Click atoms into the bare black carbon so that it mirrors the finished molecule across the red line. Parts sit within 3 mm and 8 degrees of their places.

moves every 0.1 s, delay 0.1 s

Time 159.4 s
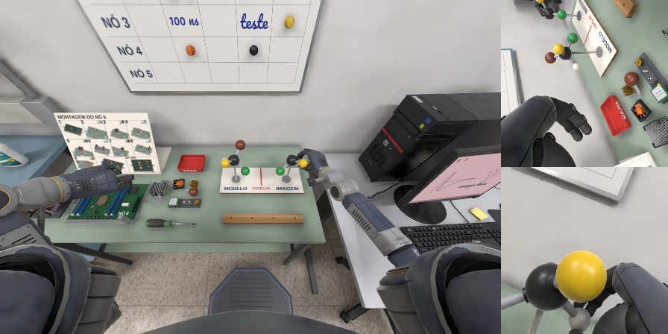C553 R554647367464577553499444583021t515529624i524565626m506565625r490543556l478541550e602615247 L394611316468571563406487468047t515485624i523422625m507422625r490459566l478461560e410624235 E500553

R500499499t500499500i500501500m500501500 L530528509505503497500
R501499498t500498500i500503500m500503500 L534531510507503496500e560519505
R506495495t500497499i500504499m500504499 L537532512507503496500e563514505
R512488492500501501500t500492500i500508500m500508500r500499502l500499501 L538531513504502497500
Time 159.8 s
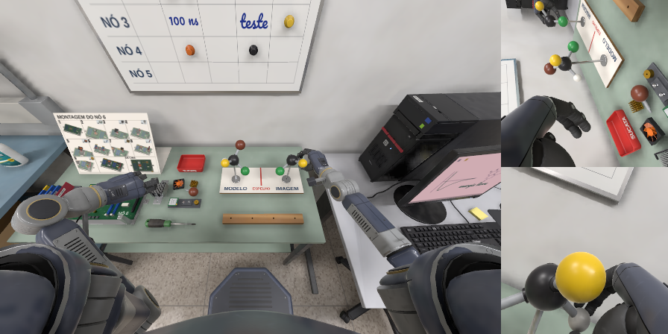C553 R554646366465577552499444583026t515527624i524568626m506567626r490543556l478541550e601615246 L408624321475566570404494471056t515489624i523417625m507417625r490459566l478461560e430632236 E500553

R521481487499504503500i500507499r500500504l501498505 L539529514500500499500
R528478483497508506500i500504500r500499504l501499504 L539529515497499501500
R533482483496511509500r500497504l501498504 L537530516495497504500
R534488486496513510500r500497504l500499504e484512476 L534531516494496505500
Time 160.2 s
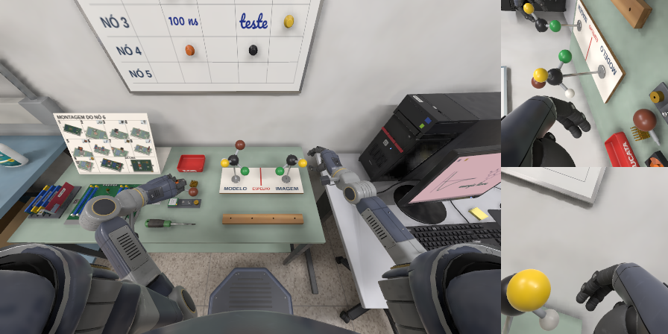C553 R565638361464577553511446584040t515519624i524575625m506574626r490542560l479540554e603613238 L425638328475567570404494471057t515489624i523417625m507417625r490459566l478461560e452634236 E500553

R534491488497513509500r500499504e484511480 L526532515495497504500
R530491489497510507500r500501503l500501503e491504485 L516533512496498502500
R518494493498506504500r500500502l501500502e497501493 L506529509
Rr500500502e499501498 L499522506
